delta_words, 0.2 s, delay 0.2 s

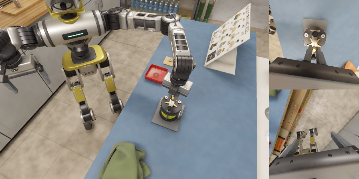R -408 484 397, 0 100 0, -93 0 -36, 110. L 162 616 420, 0 100 0, 84 0 -55, 15. Base. Camera 793, -2 79 61, 100 2 0

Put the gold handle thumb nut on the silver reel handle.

R right 0 L right 1 down 19 close 5 B500500500
